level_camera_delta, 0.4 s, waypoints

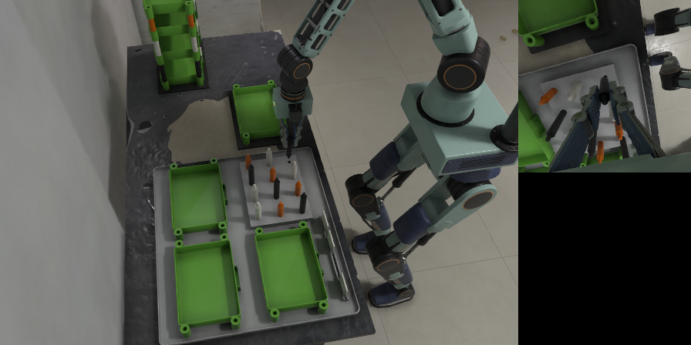R 77 1005 881, 0 100 1, 99 0 16, 15. Base. Camera 1128, -1 80 60, 100 1 0

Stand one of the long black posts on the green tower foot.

R473468552500500500485
